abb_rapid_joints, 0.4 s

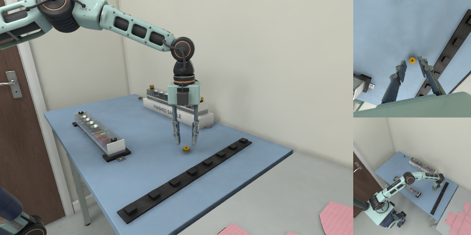R joints 17 67 -31 53 32 66 -86, 606 -331 49, 0 0 -100, 68 -74 0, 40. Torso joints 409. Base. Camera 201 -825 355, 56 75 -34, 79 -61 -4
MoveAbsJ [16.7,67.4,-31.0,53.5,31.6,66.1,-86.4], vmax, fine, tool0;
g_MoveTo 40.4;
Set_torso [408.9];
Set_base [0.0,0.0,0.0];

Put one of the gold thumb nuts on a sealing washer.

MoveAbsJ [16.5,67.3,-31.0,54.2,31.6,65.3,-86.5], vmax, fine, tool0;
Set_base [0.1,-0.2,0.0];
